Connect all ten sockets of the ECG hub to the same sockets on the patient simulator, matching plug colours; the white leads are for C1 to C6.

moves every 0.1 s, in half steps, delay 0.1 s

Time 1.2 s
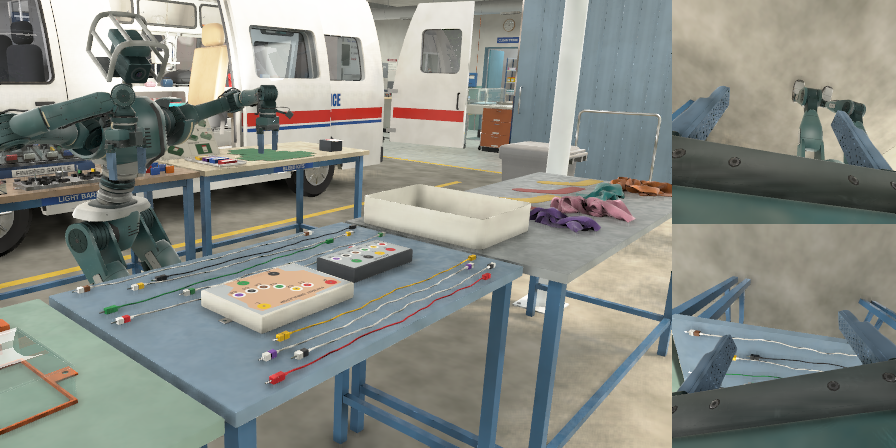C515 R358575651499600500533500594110e291544631 L436577813499600500468500405110e394533873

hold
B502500499
B509498495
B518497491
B528495486
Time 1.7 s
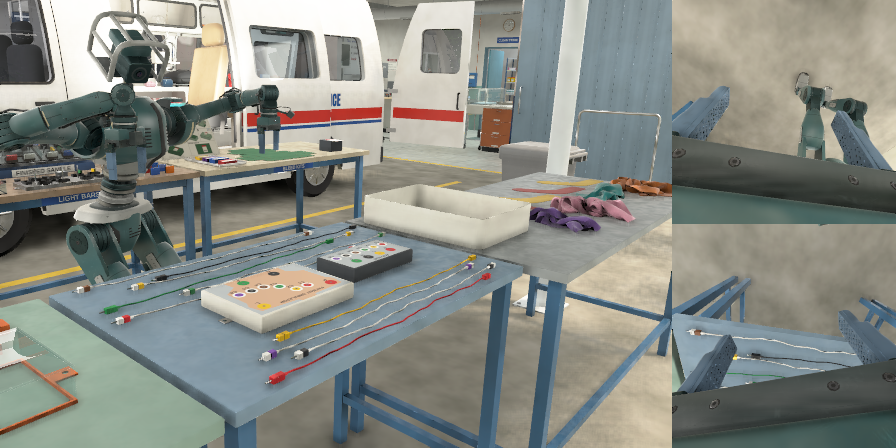C515 R359575650500600500534500594110e291544630 L438576811500600500467500406110e396533872

B536493482
B543492478
B549491475
B555489472
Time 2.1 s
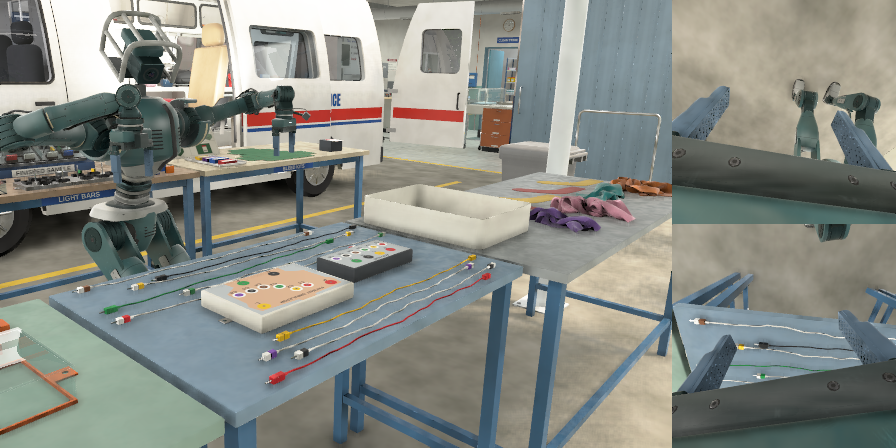C515 R367575639500600500539500592110e297544624 L456576795500600500461500408110e415533860

B560488470
B563487468
B565487466
B567486466
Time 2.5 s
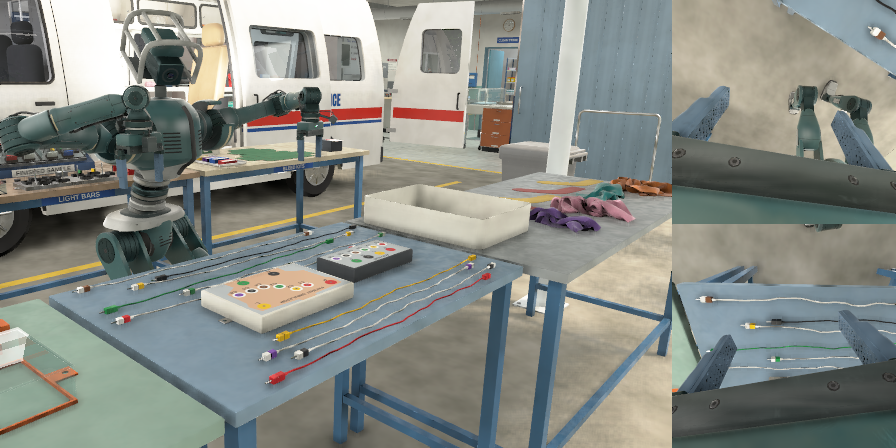C515 R378575620500600500548500588110e307544612 L482577767499600500453500412110e446533837

B567486466
B565487467
B563488468
B559488470
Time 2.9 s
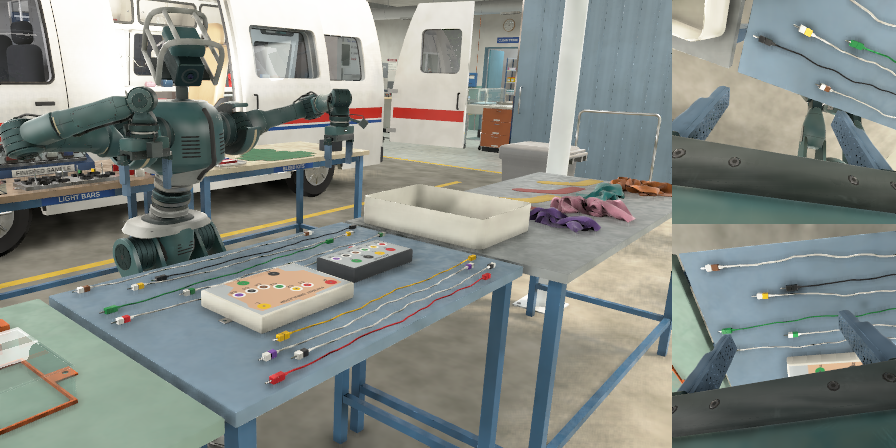C515 R389575599499600500557500582110e317544598 L506577734499600500444500417110e478533807

B554489472
B549490475
B542492478
B535494482
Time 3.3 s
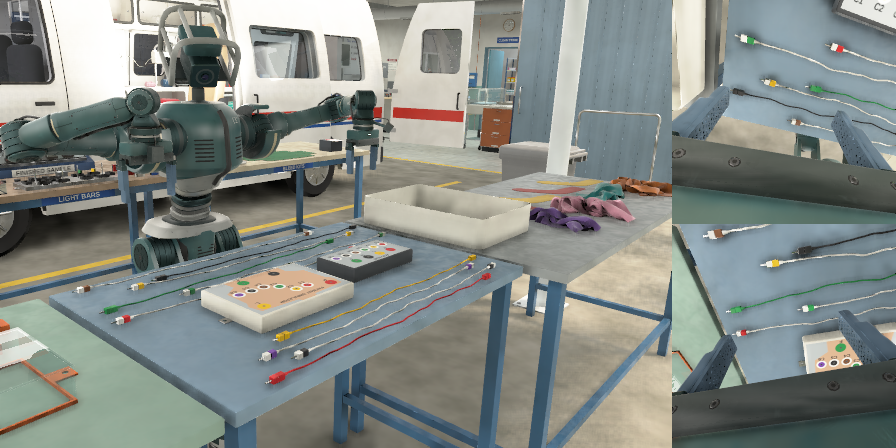C515 R395575581499600500563500577110e324544586 L524577705499600500437500422110e503533780

B526495486
B518497491
B509498496
hold
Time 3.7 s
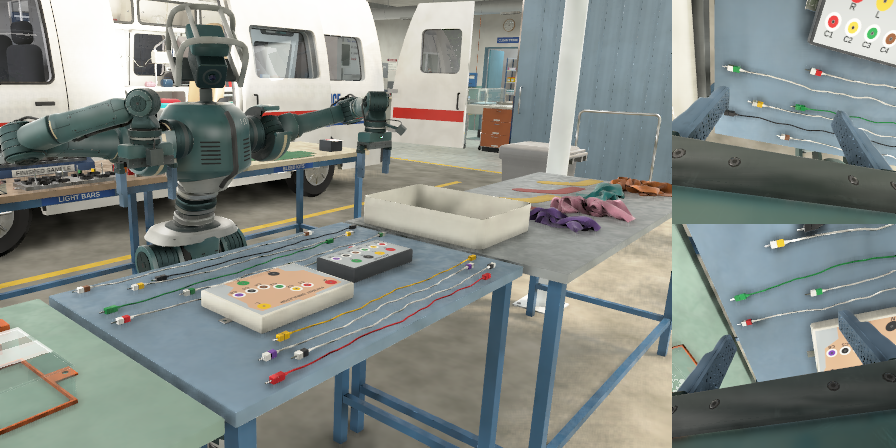C515 R397575573499600500566500575110e327544579 L531577692499600500434500425110e514533765

hold
hold
hold
hold
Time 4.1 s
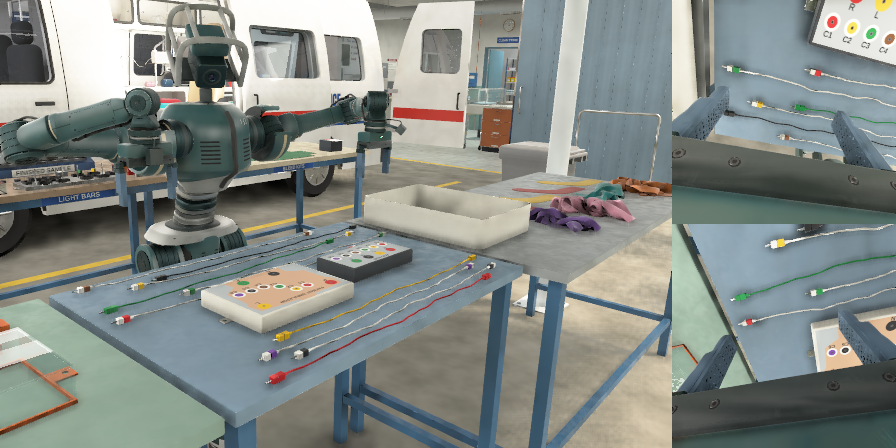C515 R397575573499600500566500575110e327544579 L530576693499600500434500424110e514533765

R500506500 L500506500
R500518500e500518500 L500518500e500518500
R500534500e500536500 L500534500e500536500
R500546500e500546500 L500546500e500546500
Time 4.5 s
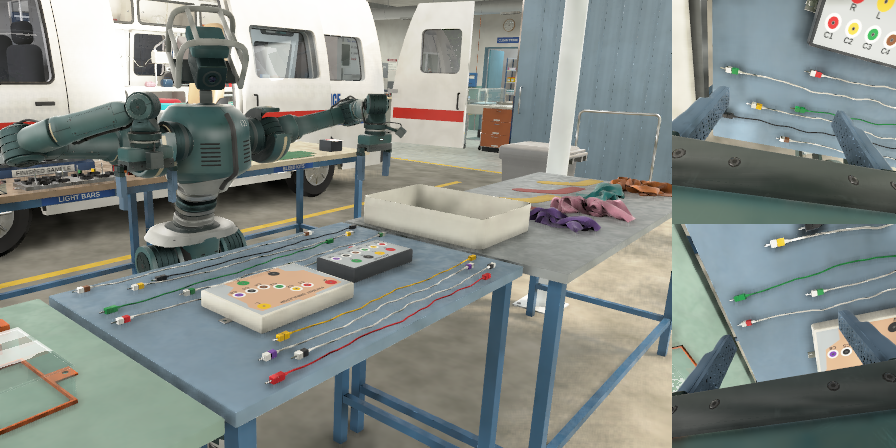C515 R397578573499600500566500575110e327545579 L530580692499600500434500424110e514535765

R500552500e498548501 L500552500e500546500
R500550500e498546501 L500550500e500546500
R500546500e500544500 L500546500e500544500
R500538500e502540499 L500538500e500542500
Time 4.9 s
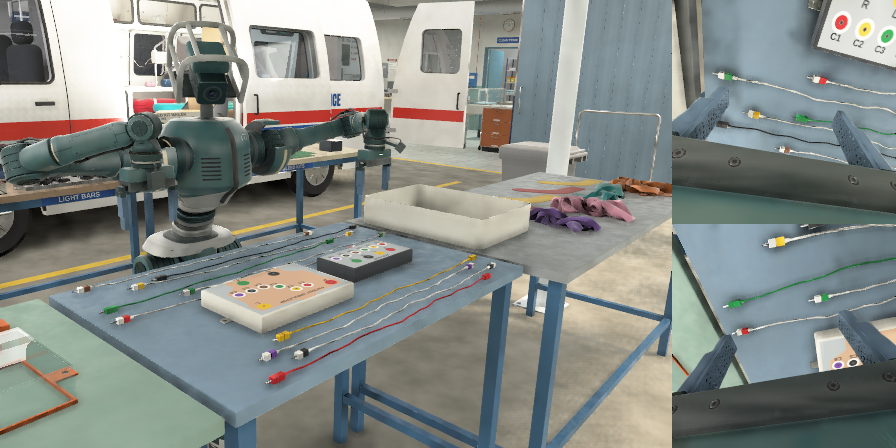C515 R397589573499600500566500575110e327556579 L530591692499600500434500424110e514545765

R500524500e502532499 L500524500e500534500
hold
hold
hold
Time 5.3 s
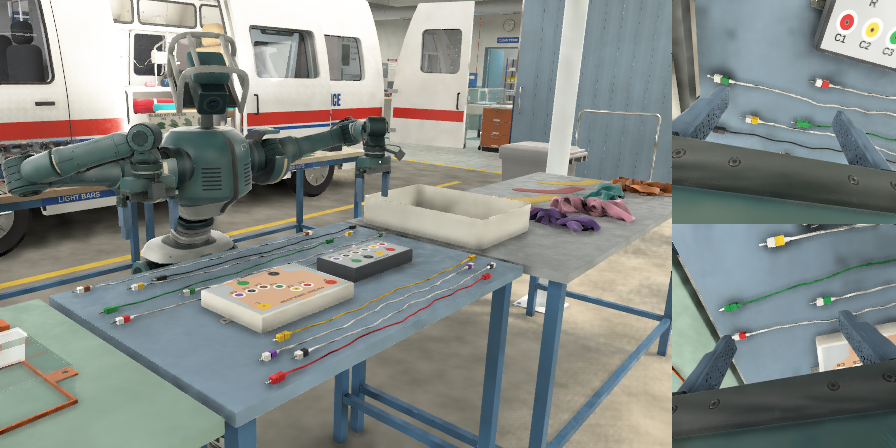C515 R397593573500600500566500575110e327562579 L530595692499600500434500424110e514552765

hold
hold
R512494490503508495500 L511490488494492502500
R526484478507516489500 L521478475488484505500
R540476469510522484500 L530470462482478507500
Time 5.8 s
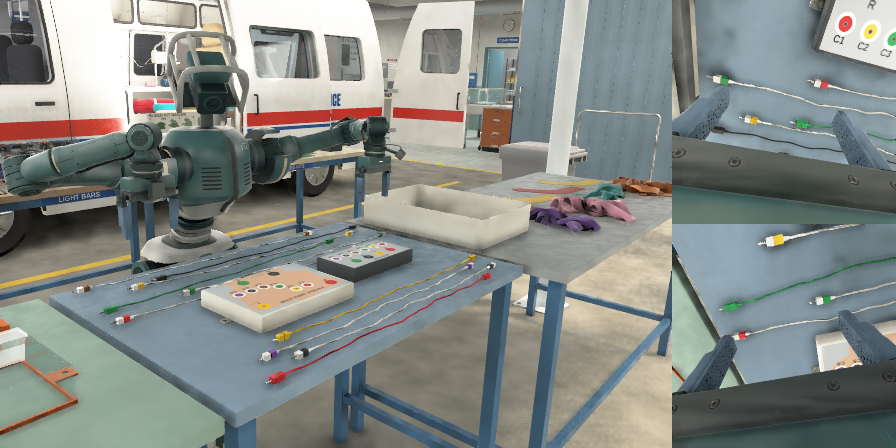C515 R398593572501600501568499573110e327562579 L531594691499600498436498423110e515551764

R547470463512526480500 L537464456479474510500
R550468460513526478500 L540462454476474512500
R552470459513526478500 L538464452475474511500
R552472459513528478500 L537466454475472511500
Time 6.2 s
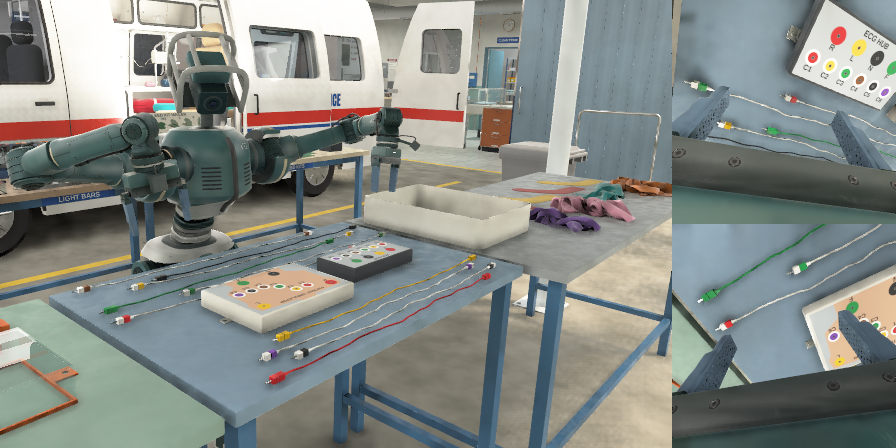C515 R408587564516598508579482559110e331557577 L539586682493598483452481414110e516549760

R552474459515528477500 L537466454476472512500e505488481
R553476458516526479500e520478493 L537470454477474514500e505488478
R553478458516526479500e523474494 L535474452477474514500
R553482458516528479500 L535480452476474515500
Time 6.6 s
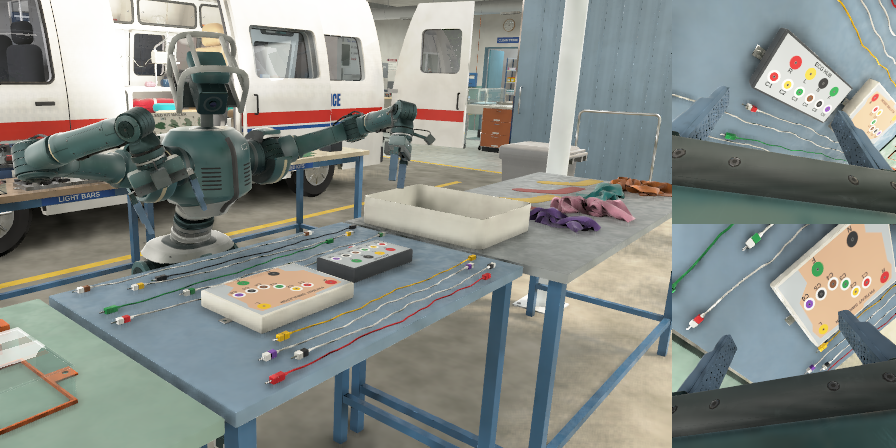C515 R419581555533593515585463538110e336552575 L547579672489593464473462411110e518547755

R552486459516528479500 L537486454476474515500
R552490459516526479500 L537490454477474514500
R552494459516526479500 L537494454477472514500
R549498459517528480500 L535498455479472515500
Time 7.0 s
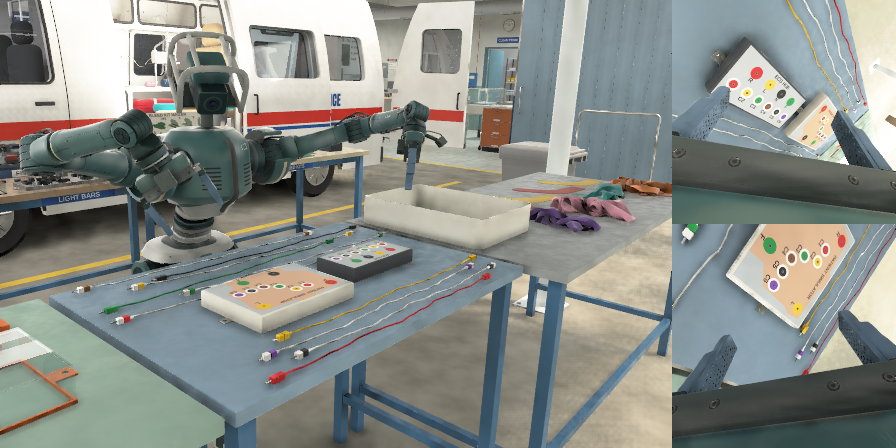C515 R431578546551584517583447515110e341549573 L555575661488583446496445416110e520548750

R549500459517528480500 L537502456479474515500
R549502459516526479500 L537504456479472512500
R545504460516528479500 L537506456479472512500
R543506461516528479500e513502494 L533508459477472514500e504510492
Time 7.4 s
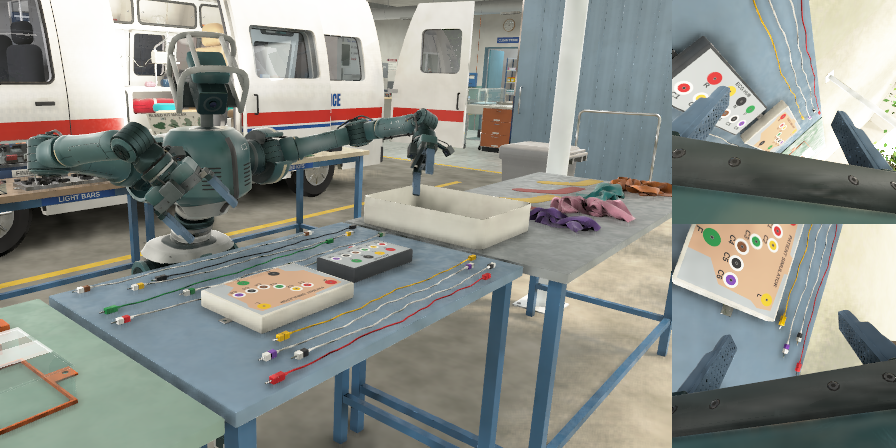C515 R442578537566573516575434491110e346550571 L563575651492572431520434428110e521550746

R542508463516528479500 L533510462477472514500
R541506465515528480500 L531510466479472512500
R539506465515526480500 L529510466478474511500
R537504469515526477500 L527506467475474511500
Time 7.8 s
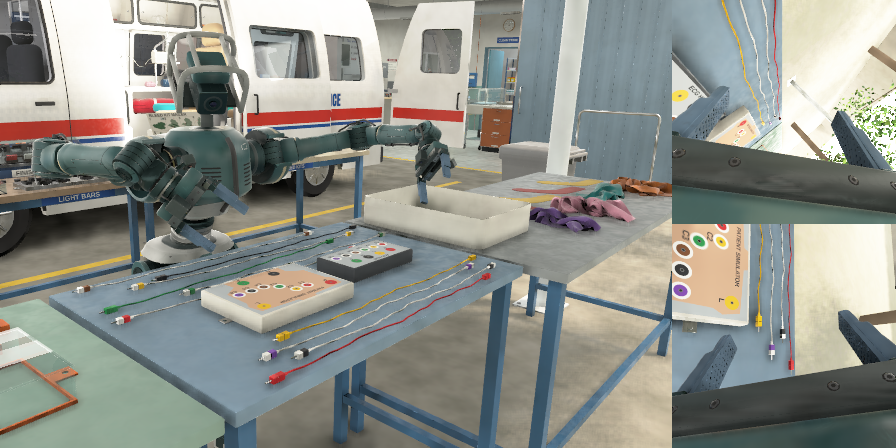C515 R452579528579560508559426467110e349551570 L570577642501560420541427446110e523553744

R534502472515528477500 L525506471476472512500
R531500474515526477500 L522504476476472512500
R529498476515526477460 L522502479476472512460
R528498477515526480460 L520502480476472512460
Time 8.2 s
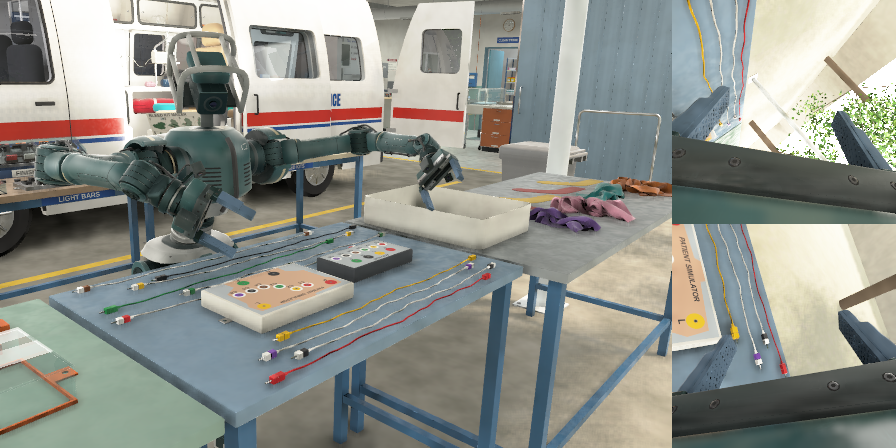C515 R459580522589546497538423449110e351554568 L576579636514545412557424470110e523557744

R526496478515526480460 L517500483478472511460
R523496481515528480460 L517498486479472512460
R520494480516528479460 L517496489479472512460
R517494480516528482460 L512496490479472512460
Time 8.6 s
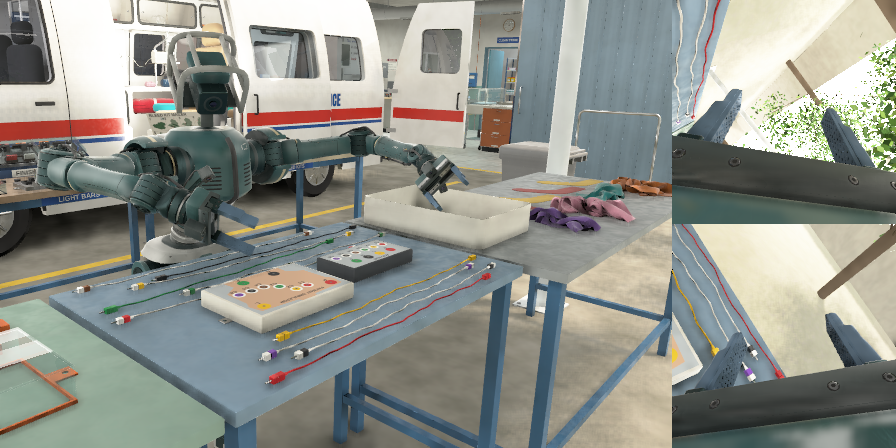C515 R465579517593532483514426434081e352556568 L580579632529532410569427496081e523557744

R516496482516528482466 L511496491480472514465
R513494484516528482500 L512496493482472515500
R511498483518528485500 L513498497482470515500e485430458
R511500483520528486500 L514500498484468516500e485446460
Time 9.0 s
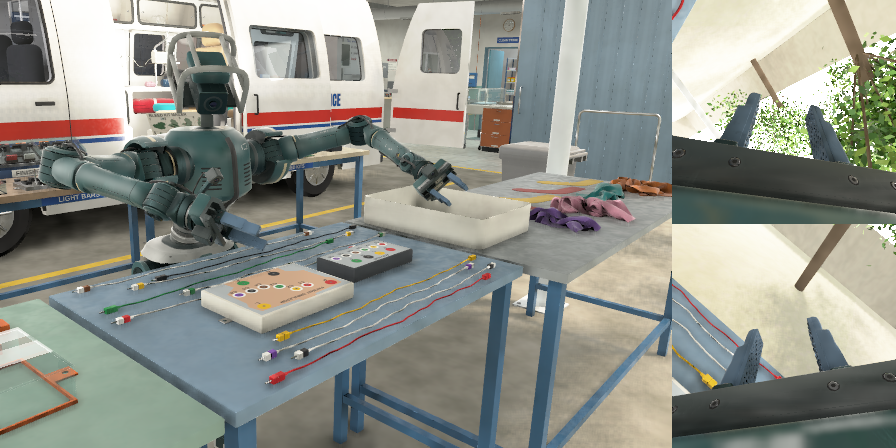C515 R469578513591522466488435425045e354555567 L582578629545524414574437522045e522545739

R511502483518530487500 L514506501486468517500e490466464
R507506481519530489500e535460505 L513508500489468517500e494480468
R506510482521530490500e534472503 L513510500490468519500e497486469
R505516481520532493500e535480502 L510514497491468521500e496488464
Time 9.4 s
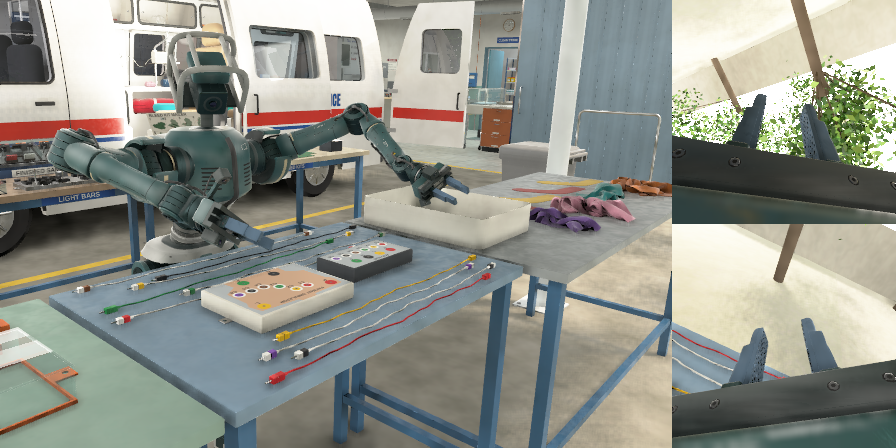C515 R471579509584520450465449422038e360546568 L585579629562521425573450546037e519537732

R506518479520532496500e537488500 L510516497491468521500e498494463
R507522481522532495500e538496499 L512518495493468519500e499502464
R507524481522532495500e539504496 L513522494493468519500e503512463
R508530478522530495500e540512495 L515528493493468519500e507524465
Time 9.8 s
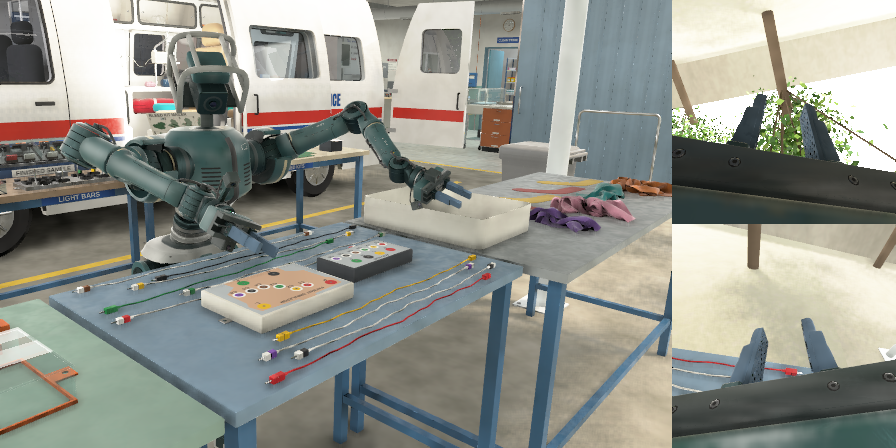C515 R473582505571525434444463425038e368543568 L588582629575527440566464566037e519536724

R508532478522530495500e540520495 L515530493493468519500e510532465
R509536479520532496500e542528494 L514534491490468519500e510540465
R509538479520532496500e543536492 L512538490491468518500e510548463
R507544481519532495500e545542494 L514542491491468518500e509552458
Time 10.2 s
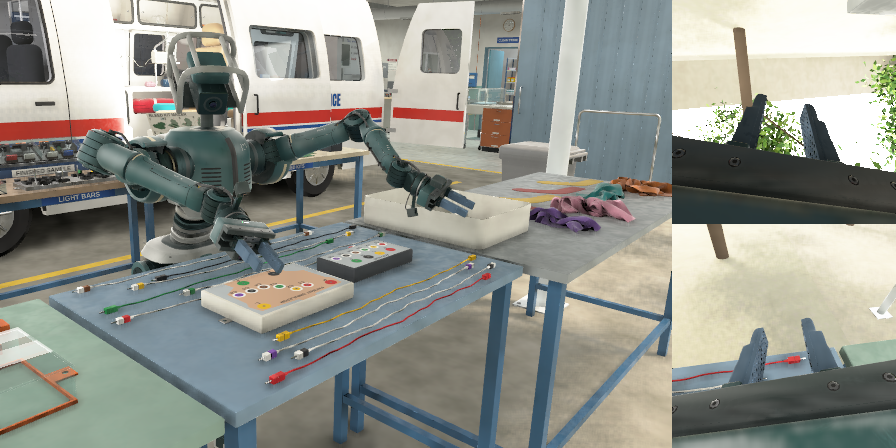C515 R474589500555535424427477436038e377547567 L591589627583536457552477582037e521543716

R507546481518532493500e548536499 L511546491490468516500e501546452
R506548482518532493500 L509550492490468516500
R505550488518532493500 L505552491489466515500
R504554492518532493500 L499556493490466513500
